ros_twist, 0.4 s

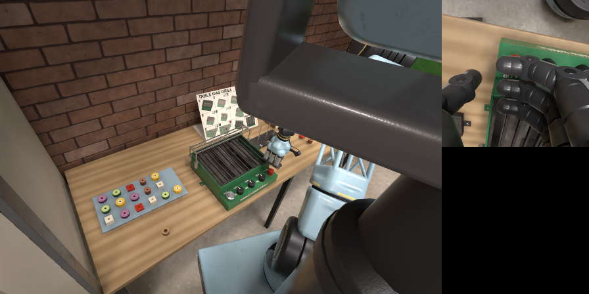R 587 -248 124, -3 4 -100, -49 87 5, 23, tips 0 -59 176, 30 -13 157, 0 -13 157, -30 -13 157. Base. Camera -72 294 947, 69 -26 -68, -27 -96 9

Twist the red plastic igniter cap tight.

twist: {linear: {x: 0.010, y: -0.007, z: 0.016}, angular: {x: 0.33, y: 0.07, z: -1.10}}
gripper: {position: 0.020}
thumb: {thumb_x: 0.000, thumb_y: 0.000, thumb_z: 0.000}
index: {index_x: 0.000, index_y: -0.005, index_z: -0.007}
middle: {middle_x: 0.000, middle_y: -0.005, middle_z: -0.007}
ring: {ring_x: 0.000, ring_y: -0.002, ring_z: -0.007}
cmd_vel: {linear: {x: 0.000, y: 0.000}, angular: {z: 0.000}}
